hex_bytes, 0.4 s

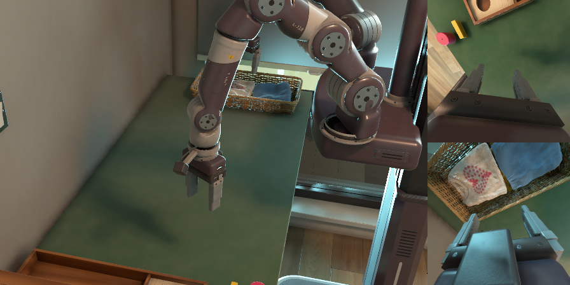R 121 794 1814, -6 99 8, 83 10 -54, 94. L -9 771 996, 0 100 0, -72 0 69, 63. Base. Camera 1744, 1 53 85, 100 -2 0

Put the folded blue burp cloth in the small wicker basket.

5ED9AB69E7AC7C86FE0008038007FA800800800348800800800
